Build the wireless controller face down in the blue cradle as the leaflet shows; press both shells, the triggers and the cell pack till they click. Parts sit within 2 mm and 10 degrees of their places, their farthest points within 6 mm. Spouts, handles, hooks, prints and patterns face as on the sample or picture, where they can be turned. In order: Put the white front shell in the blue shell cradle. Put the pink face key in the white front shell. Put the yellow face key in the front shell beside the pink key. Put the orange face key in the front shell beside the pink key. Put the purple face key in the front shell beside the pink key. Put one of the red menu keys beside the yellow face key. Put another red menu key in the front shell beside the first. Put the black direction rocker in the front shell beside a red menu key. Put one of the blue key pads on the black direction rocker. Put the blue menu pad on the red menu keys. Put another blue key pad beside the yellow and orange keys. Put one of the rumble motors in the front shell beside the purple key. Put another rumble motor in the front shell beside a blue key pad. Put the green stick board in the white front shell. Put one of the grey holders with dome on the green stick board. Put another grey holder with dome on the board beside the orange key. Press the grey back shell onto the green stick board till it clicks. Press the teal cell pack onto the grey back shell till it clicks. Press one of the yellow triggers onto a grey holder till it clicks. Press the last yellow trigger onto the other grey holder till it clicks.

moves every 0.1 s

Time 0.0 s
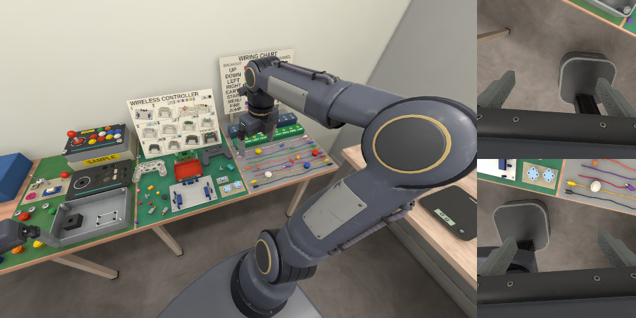C548 R514603355500600500580500560110e552534287 L370623277500600500580500560110e412536217

R501499499 L501499499
B505498499
B516493496
L500500501 B531487492
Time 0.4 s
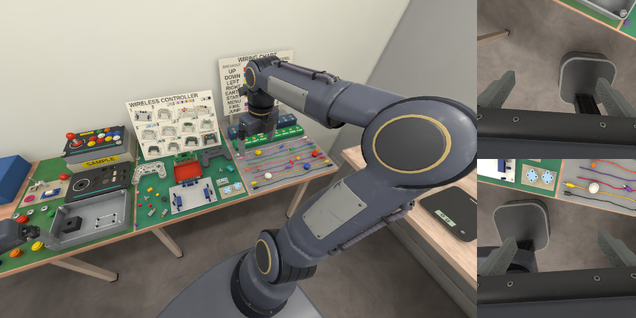C548 R514602355500600500580500560110e552534287 L370623277500600500580500560110e413536217

B543482489
B550479487
B550479487
B542482489
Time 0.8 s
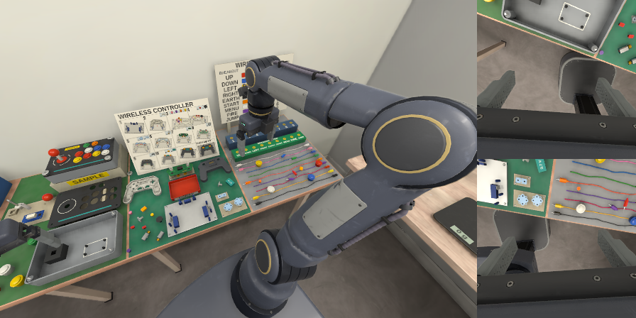C548 R514603355500600499580500560110e553533284 L370624276500600500580500560110e413536213

R501499497 B528488492
B512494496
hold
hold
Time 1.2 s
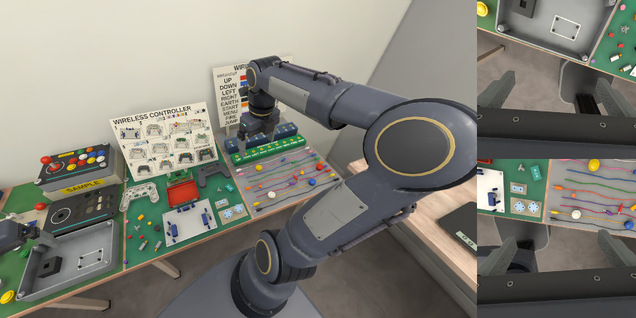C548 R515602354500600500580500560110e552533286 L371623276500600500580500560110e413536217

hold
hold
hold
hold
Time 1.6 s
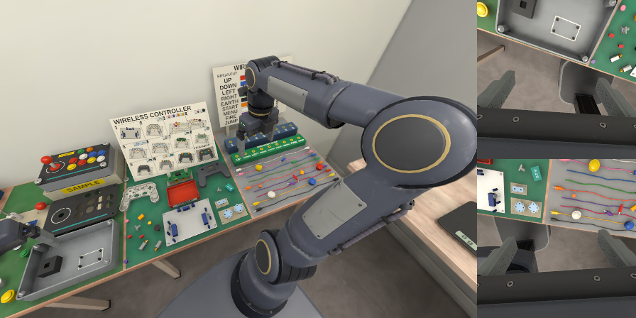C548 R514603355500600499580500560110e552534287 L370623277500600500580500560110e412536217

hold
L501501502500502500472
L502504507500505500500
R500500500 L503508514500509500500
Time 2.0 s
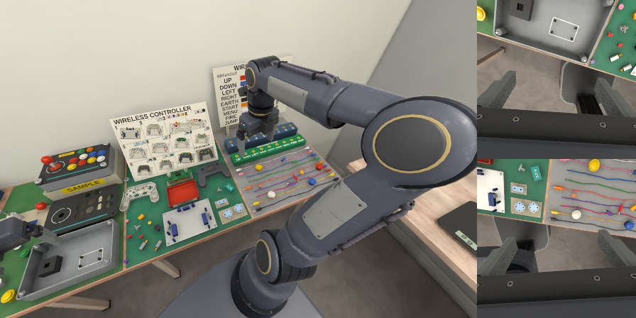C548 R514603355500600500580500560110e552534287 L371625279500600500583500556100e412537218

L505511519500513500500
L506515524500517500500
L507517528500519500500
L506518529501519500500
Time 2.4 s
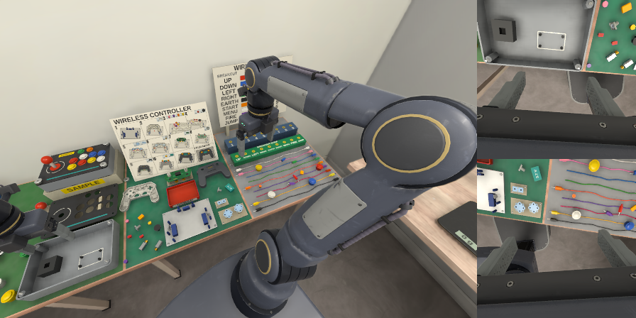C548 R514603355500600500580500560110e552534287 L373631289500600499594500535082e408539226

L507518530501520500500
L507518530500520501500
L507518530500520501500
L507518530501520500500
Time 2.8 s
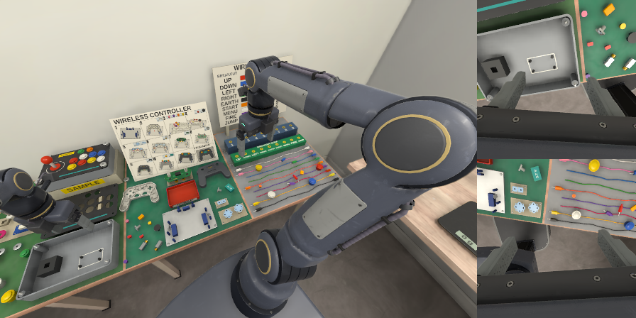C548 R514603355500600500580500560110e552534287 L375639302500600499600500507082e403544237

L506517529501520500500
L506517530500520500500
L507518530500520500500
L507518530500520500500
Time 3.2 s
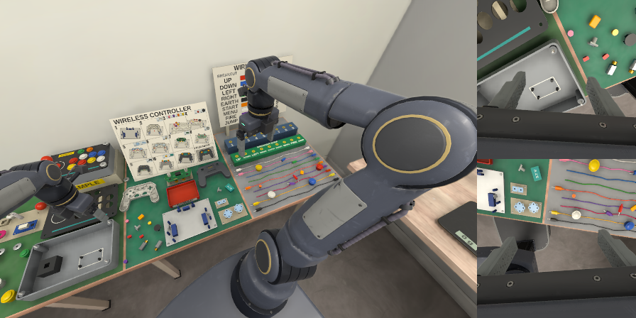C548 R514603355500600500580500560110e552534287 L378647314500600499598500478082e400550248

L507518529501520500500
L506518530501520500500
L506518530501520500500
L506518530500520500500
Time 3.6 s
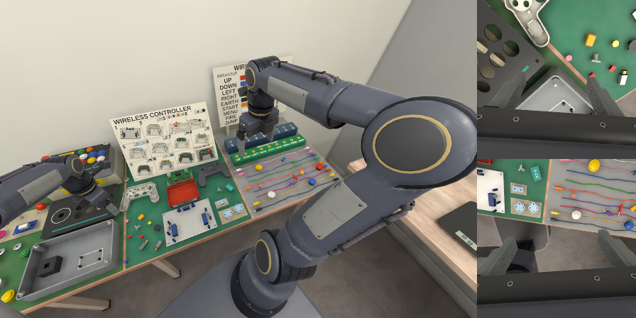C548 R514603355500600500580500560110e552534287 L380654327500600500587499451082e397559258

L507518530500520500500
L507518530501520500500
L507518530501520500500
L506518529501520501500
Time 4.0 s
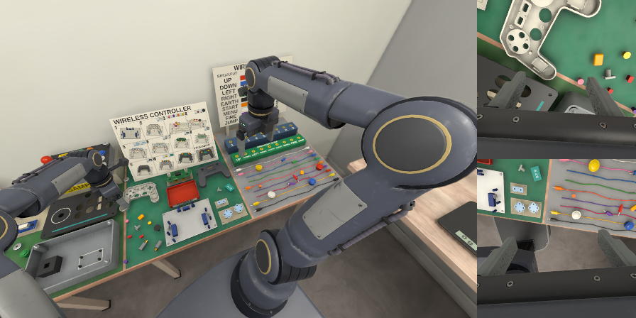C548 R514603355500600500580500560110e552534287 L383662340500600499570499428082e396569269

L506517529501520501500
L506517529501520500500
L506517529500519500500
L506516526500517500500
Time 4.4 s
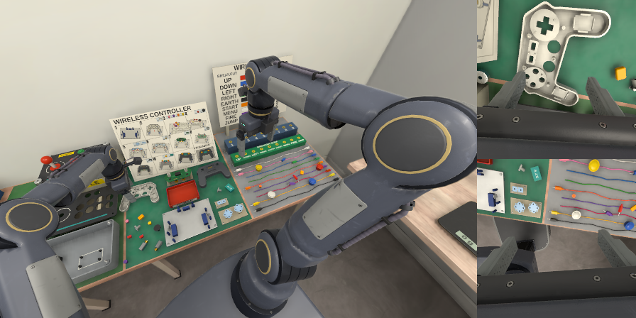C548 R514603355500600500580500560110e552534287 L385669352500600499547499412082e398581279

L506514523500515500500
L503510516501511500500
L502505509501507500500
L501502504
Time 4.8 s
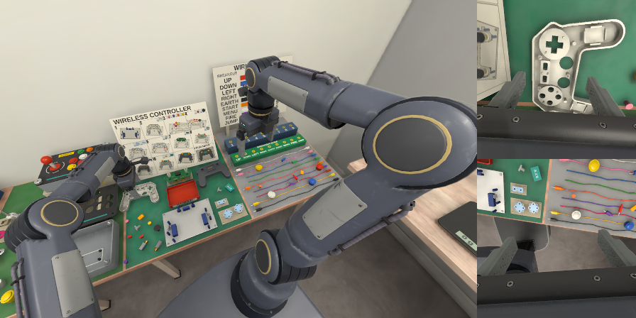C548 R514603355500600500580500560110e552533287 L387673358500600500534500406082e401591285

hold
L500499499
hold
L500500499
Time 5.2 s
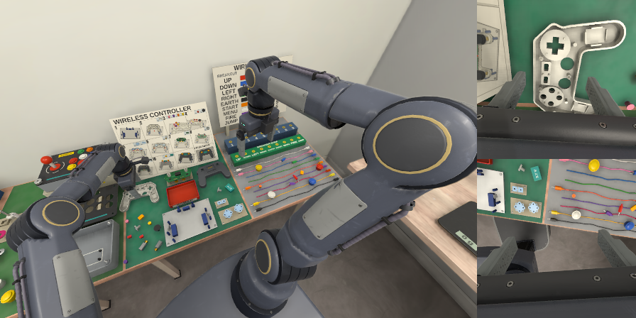C548 R514603355500600500580500560110e552533287 L387673359500600500534500406082e402591285

L499505499
L498509499500500501500
L498511499
L500511499
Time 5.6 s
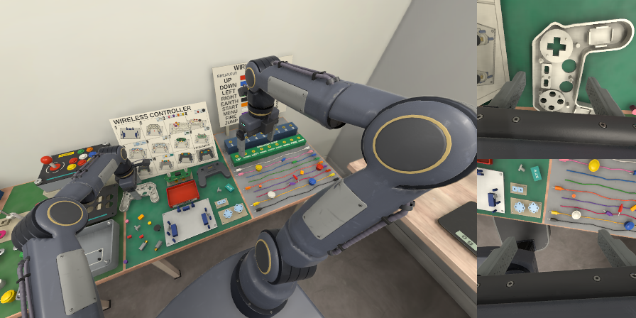C548 R514603355500600500580500560110e552534287 L386677359499600500534500406082e402593286

L500509498
L500505498
hold
L500500499
L500499499501500500472
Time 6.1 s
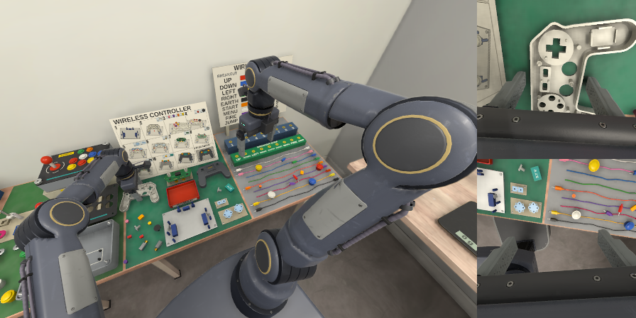C548 R514603355500600500580500560110e552533287 L386679359499600500534500406082e402594286

hold
L500499499
hold
hold
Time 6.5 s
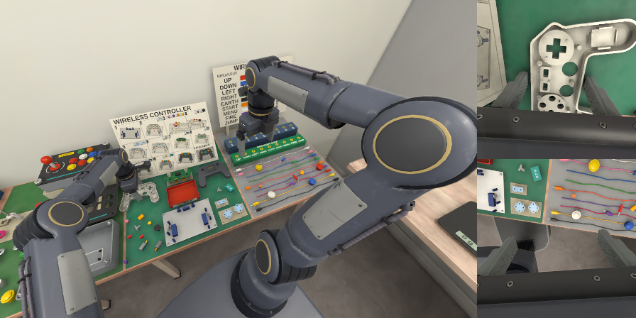C548 R514603355500600500580500560110e552533287 L386679359499600500534501406069e401594286

hold
hold
hold
L500497499
L500492499
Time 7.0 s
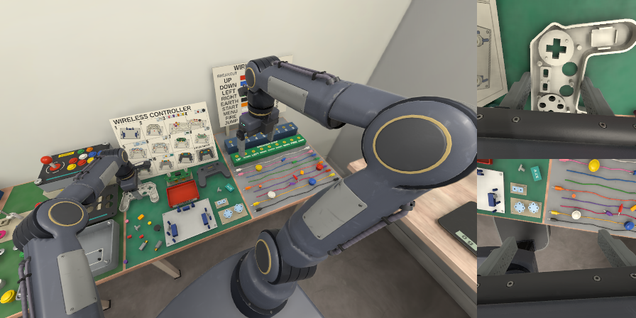C548 R514603355500600500580500560110e552534287 L386679359499600500534501406065e401594286

L500485499
L500479498
L501478498
L503482498
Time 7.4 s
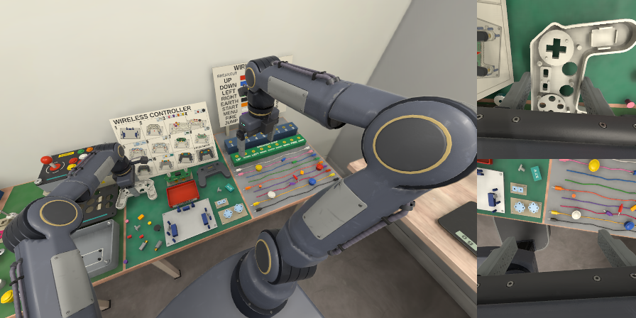C548 R514603355500600500580500560110e552533287 L386671359499600501534501406065e402590285

L510487495
L518490491
L529491485500499500500
L538492480
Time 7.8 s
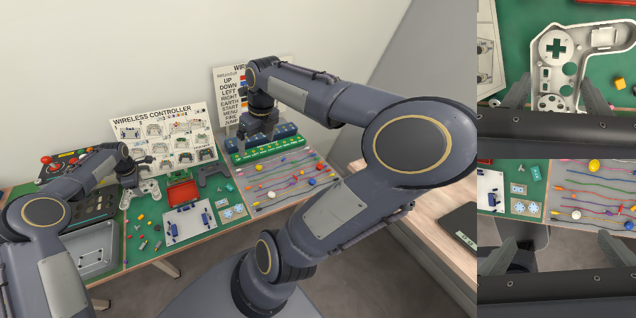C548 R514603355500600499580500560110e552533287 L395668354499600501535501406065e402582282

L546491477
L548492476499499499500
L550494476
L549496476
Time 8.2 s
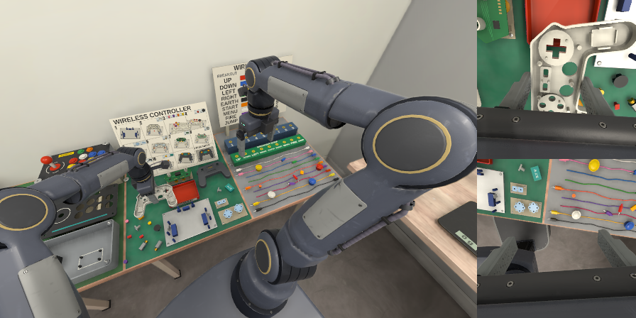C548 R514603355500600499580500560110e552534287 L415665345500600500535500406065e407569277

L551498475500499500500
L550499475
L549501476500499500500
L545502477
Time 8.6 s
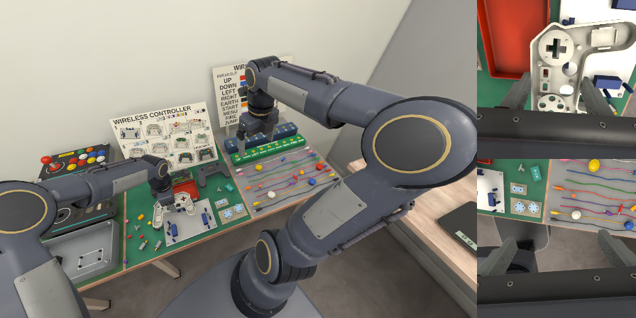C548 R514603355500600499580500560110e552534287 L436665336499600500537501407065e415561275

L539504480500499499500
L529505485
L518506490
L510507494
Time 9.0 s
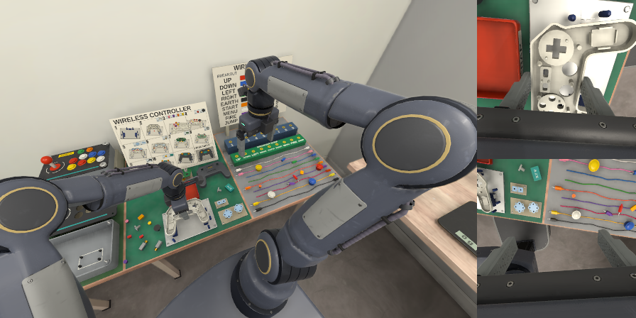C548 R514603355500600499580500560110e552534287 L446668330500600500538500407065e421558276

L503506497
hold
hold
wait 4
L500498498
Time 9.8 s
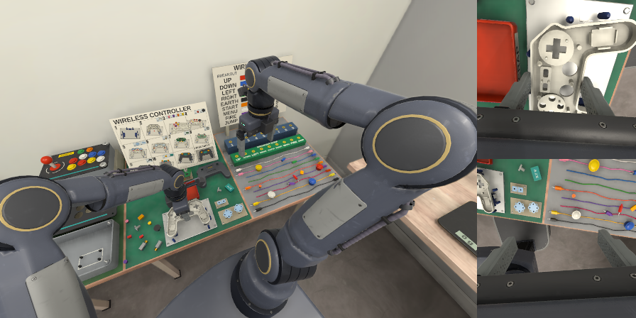C548 R514603355500600499580500560110e552534287 L447669330500600500537500407065e421559277

hold
hold
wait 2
L499500500
L498501500
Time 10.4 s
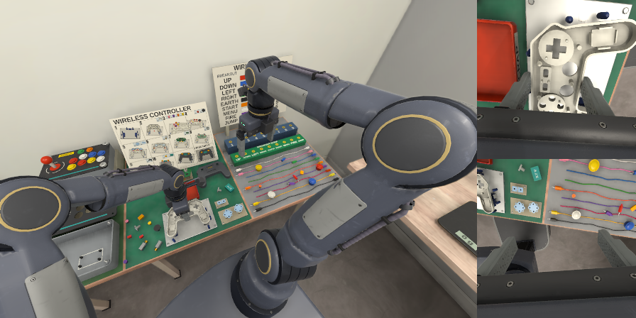C548 R514603355500600500580500560110e552534287 L447669330500600500537500407065e421559277

L498503500
L499504499e498504503
L500504499e498504503
L500504499e499504503
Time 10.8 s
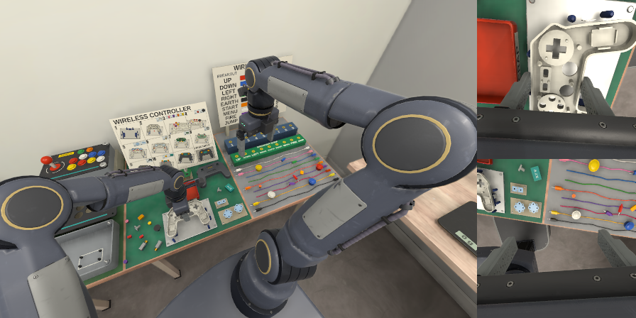C548 R514603355500600500580500560110e552534287 L446671330500600500537500407065e421560277

L500504499e500503503
L500504499e500503502
L500504498e500503502
L500504498e500503502
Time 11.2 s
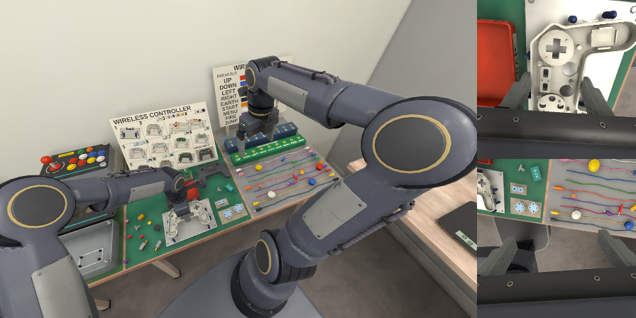C548 R514603355500600499580500560110e552534287 L447672330500600500537500407065e421561278

Le500502502
L500502499500500500500
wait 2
L500506498
L500509498
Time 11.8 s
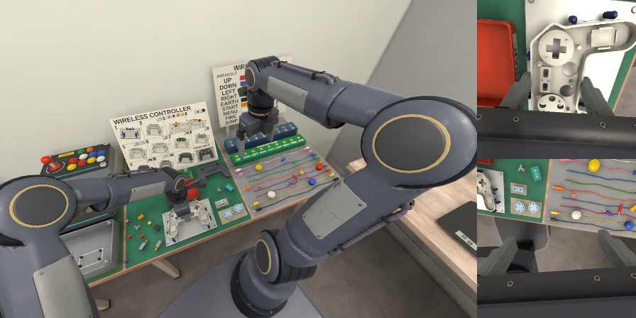C548 R514603355500600500580500560110e552534287 L446673331499600500538501407065e421561279

L500512498
L500515498
L500516498
L500516498
hold
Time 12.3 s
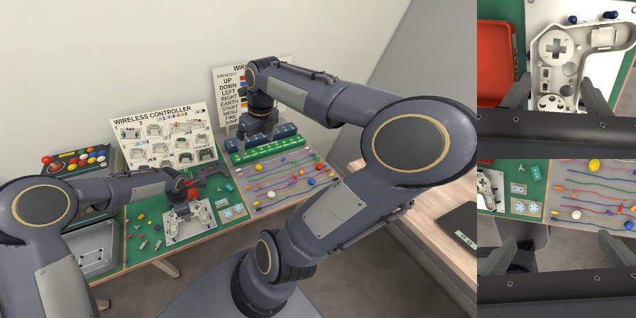C548 R514603355500600500580500560110e552534288 L446673331499600500537501407065e421562280

hold
L500510498
L500505498
L500502498
L500499499
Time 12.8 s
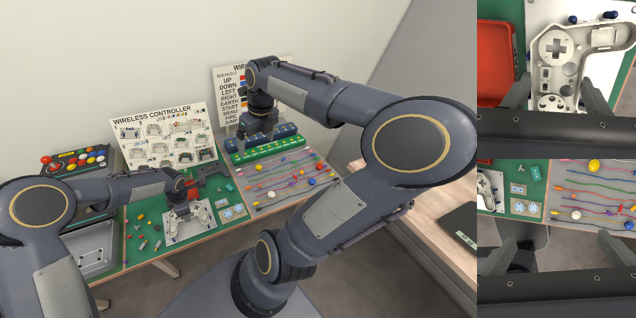C548 R514603355500600499580500560110e552534287 L447673330499600500538501407065e421561278

hold
hold
L500498499
hold
hold
L500498499500500500510
L500498499500500500508
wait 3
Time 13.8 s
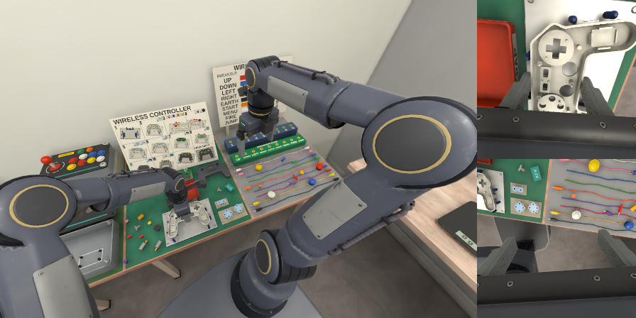C548 R514603355500600500580500560110e552534287 L447673330499600500538501407067e421561278

hold
hold
hold
L499498498
L499493498
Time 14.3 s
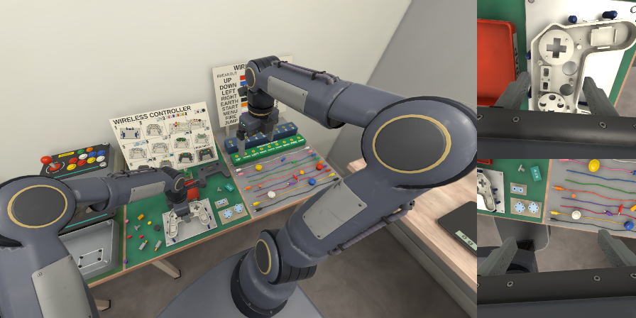C548 R514603355500600499580500560110e552534287 L446672330499600500538500407073e421561278

L497487498500499500500
L493483498500498500500
L483484497500495500460
L471490495500491500460
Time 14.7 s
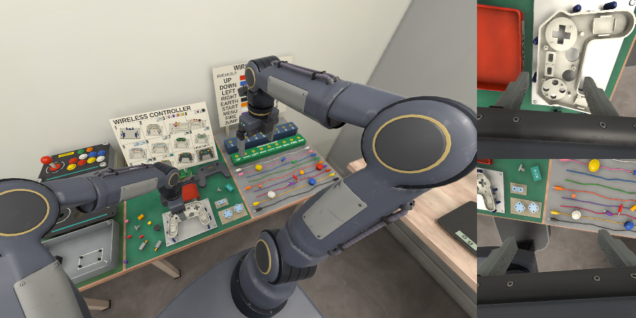C548 R514603355500600499580500560110e552534287 L442666330499600500542501409073e419558275

L459495494500487500460
L450498493500484500500
L445499493500483500460
L442501492500482500468
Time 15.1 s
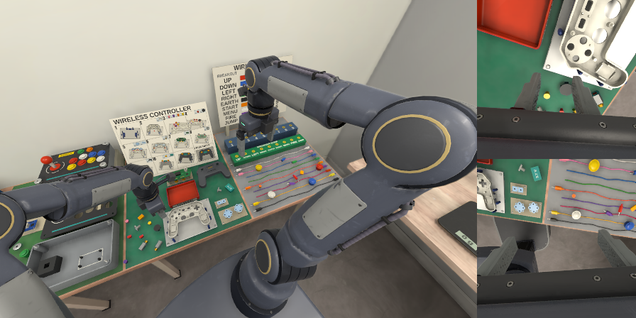C548 R514603355500600499580500560110e552534287 L421665328500600500561500421034e411557269

L441504492500482500500
L442506492500482500500
L447507493500483500500
L448509492500483500500
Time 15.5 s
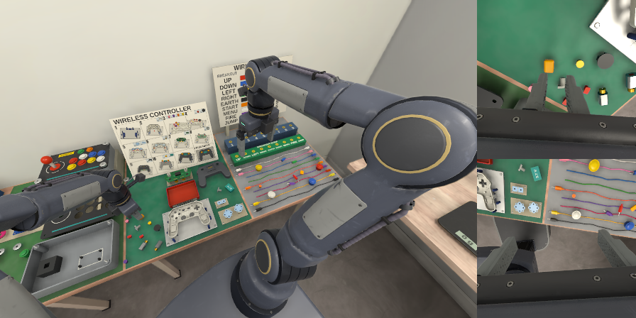C548 R514603355500600500580500560110e552534287 L398668325500600500579500439024e402559264

L458510493500487500500
L468510495500490501500
L482509497500494501500
L493509499
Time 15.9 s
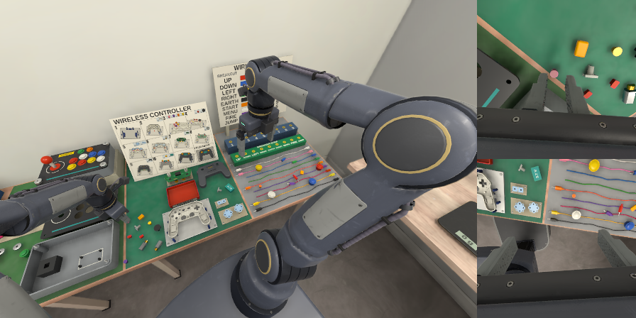C548 R514603355500600500580500560110e552534287 L387672323500600499586500450024e398563264

L498506499
L500503499
hold
hold
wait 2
